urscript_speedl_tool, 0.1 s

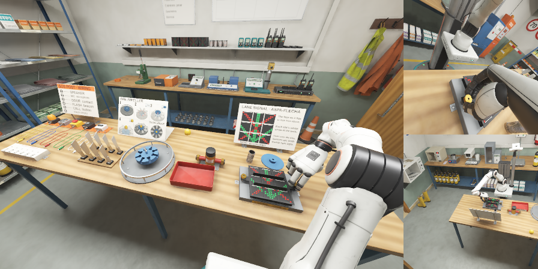R 465 577 384, -5 100 -3, -86 -6 -50, 20, tips 21 46 176, 34 88 178, 9 86 177, -15 61 80, -31 60 72. Base. Camera 656, 0 59 81, 100 0 0

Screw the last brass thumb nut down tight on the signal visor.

speedl(in_tool([0.010, 0.003, 0.006, -0.02, 0.12, -1.77]), a=5)
rq_move(202)
set_thumb([0.000, -0.044, 0.000])
set_index([0.000, 0.034, -0.001])
set_middle([0.000, 0.044, 0.000])
set_ring([0.003, -0.015, 0.024])
set_little([-0.009, -0.003, 0.021])
set_base([0.000, 0.000, 0.00])
